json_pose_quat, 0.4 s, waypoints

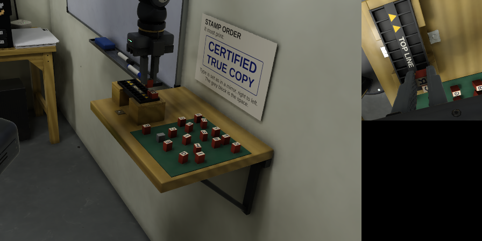R 417 -332 932, 0 0 -100, 60 -80 0, 16. Base. Camera -501 -464 1304, 88 3 -47, 9 -99 9
{"arm": {"position": [0.417, -0.332, 0.932], "rotation": [0.000, 0.949, 0.316, 0.001], "gripper": 0.016}, "base": [0.000, 0.000, 0.000]}

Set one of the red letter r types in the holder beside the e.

{"arm": {"position": [0.417, -0.332, 0.926], "gripper": 0.000}}
